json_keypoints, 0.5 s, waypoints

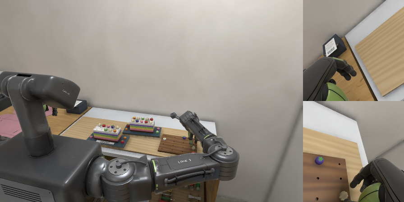R 550 -422 912, 0 -1 -100, 85 -53 0, 12, tips 15 27 124, 15 66 126, 6 43 74, -9 41 66, -21 39 59. L 444 392 1012, 0 0 -100, -100 1 0, 69, tips 15 -5 124, 23 -89 125, 6 -88 125, -10 -40 66, -22 -39 60. Base. Camera -303 -392 1536, 88 22 -42, 24 -97 1
{"right": {"points": [549.9, -421.1, 1032.2, 536.0, -413.1, 912.1, 563.4, -430.3, 912.2], "thumb": [15.5, 27.4, 124.4], "index": [15.3, 66.1, 125.8], "middle": [6.3, 43.4, 73.9], "ring": [-9.5, 40.8, 65.6], "little": [-21.3, 39.4, 59.5]}, "left": {"points": [444.1, 391.4, 1132.1, 399.5, 392.4, 1012.2, 488.2, 391.2, 1012.0], "thumb": [14.9, -5.0, 124.4], "index": [23.4, -88.8, 125.3], "middle": [6.2, -88.4, 125.2], "ring": [-10.3, -40.0, 66.3], "little": [-21.8, -38.6, 60.0]}, "base": [0.0, 0.0, 0.000]}

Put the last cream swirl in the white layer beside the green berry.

{"right": {"points": [550.1, -421.9, 1008.7, 536.8, -412.2, 888.8, 564.9, -428.8, 888.7], "thumb": [15.4, 26.8, 124.3], "index": [15.0, 66.7, 125.7], "middle": [6.2, 43.5, 74.1], "ring": [-9.5, 40.8, 65.7], "little": [-21.2, 39.4, 59.6]}, "left": {"points": [444.2, 391.3, 1132.0, 399.5, 392.3, 1012.1, 488.5, 391.1, 1012.0], "thumb": [15.0, -4.9, 124.0], "middle": [6.1, -88.5, 125.2], "ring": [-10.4, -40.2, 65.5], "little": [-21.5, -38.6, 60.0]}, "base": [0.0, -0.1, 0.000]}
